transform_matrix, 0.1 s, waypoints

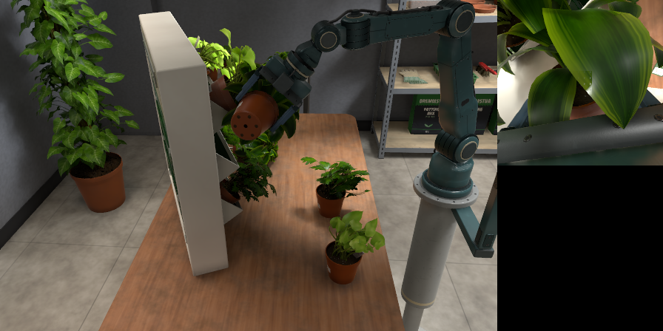R 529 199 489, 67 9 -74, -74 19 -64, 95. Camera 428 1042 878, 13 -84 -53, -99 -12 -5
matrix: -0.086 -0.741 0.666 0.529 -0.978 0.192 0.087 0.199 -0.192 -0.644 -0.740 0.489; gripper: 0.095

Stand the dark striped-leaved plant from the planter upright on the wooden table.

matrix: -0.089 -0.744 0.662 0.528 -0.978 0.192 0.086 0.199 -0.191 -0.640 -0.744 0.489; gripper: 0.087
